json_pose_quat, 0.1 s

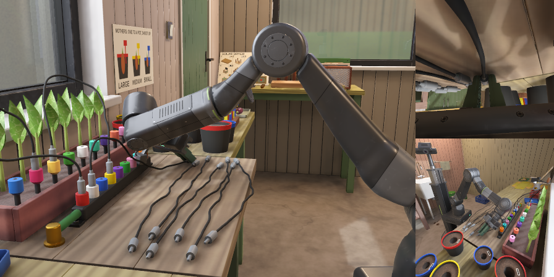R 549 -371 16, -49 -57 -66, 76 -66 0, 12. Base. Camera 522 716 314, -2 -98 -22, -100 2 0
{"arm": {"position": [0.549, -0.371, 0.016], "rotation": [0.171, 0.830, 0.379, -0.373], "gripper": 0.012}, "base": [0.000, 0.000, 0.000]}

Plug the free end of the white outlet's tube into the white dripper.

{"arm": {"position": [0.549, -0.371, 0.021], "rotation": [0.171, 0.830, 0.378, -0.372], "gripper": 0.000}}
